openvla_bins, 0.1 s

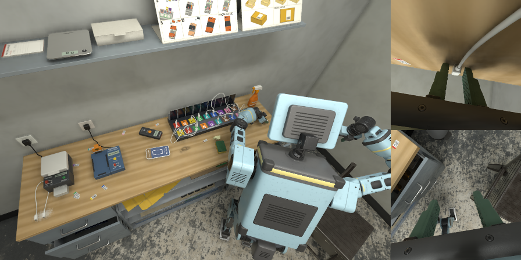R 887 54 1213, 0 39 92, 96 25 -10, 56. L 606 -80 1666, 71 30 64, -21 -77 60, 23. Base. Camera 2036, 6 -62 -78

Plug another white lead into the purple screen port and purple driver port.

128 128 128 128 128 128 129 128 128 128 128 128 128 1 128 128 128
